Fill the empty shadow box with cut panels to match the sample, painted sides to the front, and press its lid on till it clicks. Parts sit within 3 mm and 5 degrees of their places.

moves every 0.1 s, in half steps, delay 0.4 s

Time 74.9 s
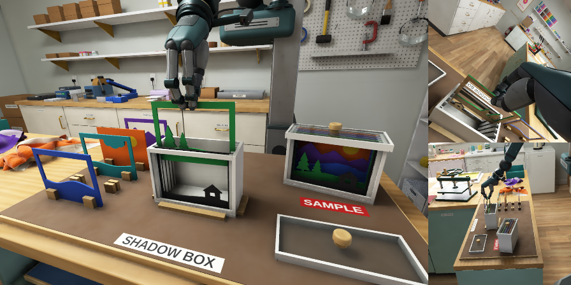C520 R488515332498600491468491406000t514539624i520552625m504554625e512397419

R500512500
hold
hold
hold
hold
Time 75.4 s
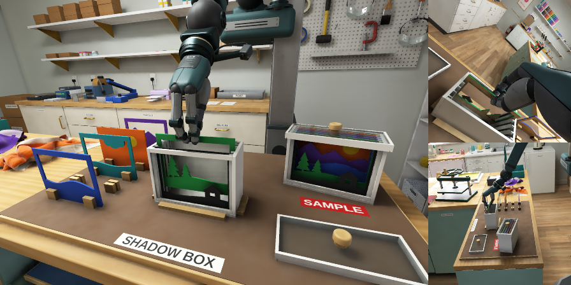C520 R488528332498600491468491406000t514539624i520552625m504554625e511407415

R500502500t500505499i500496499m500499500
Rt501500500i500499500m500499500
R501502502t500498500i500502500m500502500
Rt500496500i500505500m500504500
R502496499t500490500i500513500m500508499
R499490498t500489500i500513500m500512500
R491480492t501492500
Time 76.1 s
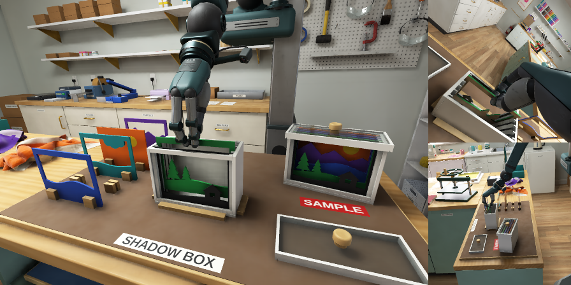C520 R488529332498600491468491406001t515538624i521553626m504554625e511408415

R482474483501500502500
R463482463503498503500
R450494449506498505500
R451500451506498505500
R461500462
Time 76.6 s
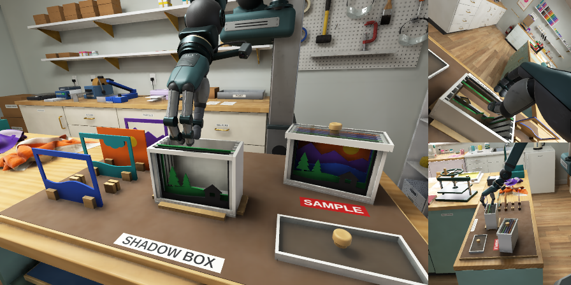C520 R487526331498600491468491406025t515527624i521567625m504567625e511407415

R479498481
hold
hold
hold
B501500500
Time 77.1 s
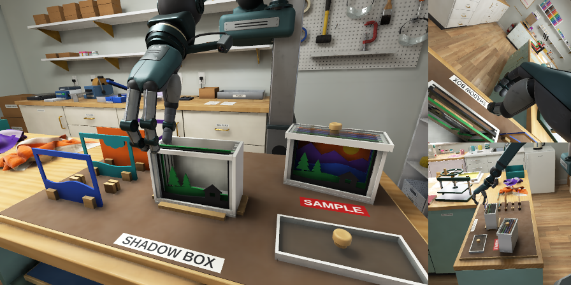C520 R476525320495600495469494405026t515526624i521568625m504567625e507416414

B507500500
B520500500
R496500501500498500500 B534500500
B546500500
B554500500
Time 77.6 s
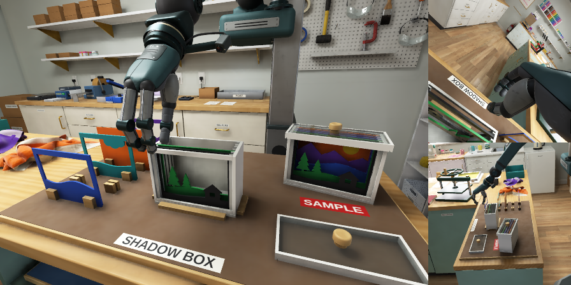C520 R475525320494600495469493405026t515526624i521568625m504567625e507416414

B560500500
R502500499500500500500 B562500500
B559500500
B554500500
B545500500
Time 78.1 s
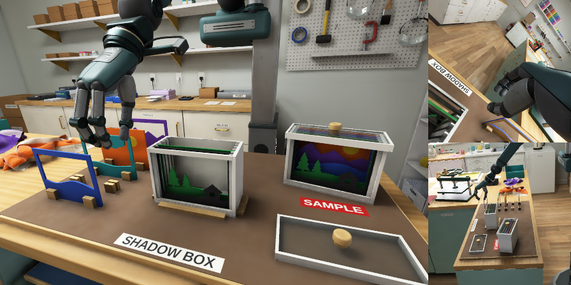C520 R454525327494600495470493405026t515526624i521568625m504567625e489417420

R504498501 B533500501
B519500500
hold
hold
hold
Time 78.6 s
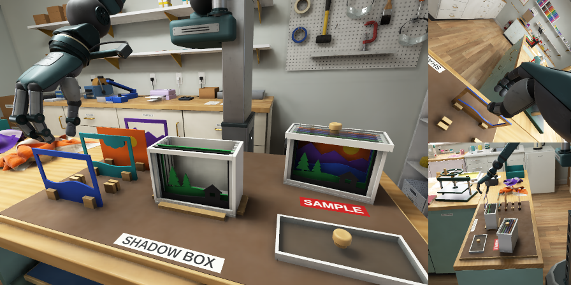C520 R427525335494600495470493405026t515526624i521568625m504567625e460417429

hold
hold
R499522503t500505500i501495500m500496500
R501542502
R500546500497502499500t500505500i500494500m500495500
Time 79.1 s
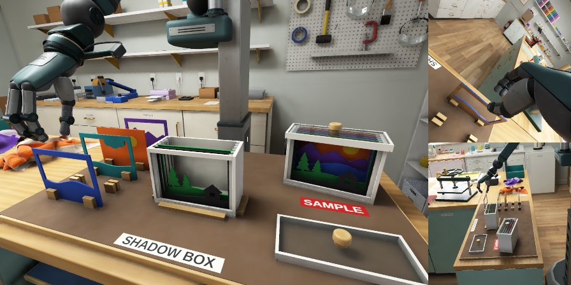C520 R425525336494600495470493405026t515526624i521568625m504567625e456417430

R498536501t500504500i500494500m500495500
R499522503t500504500i500494500m500495500
Rt500504500i500494500m500495500
Rt500504500i500494500m500495500
Rt500504500i500494500m500495500
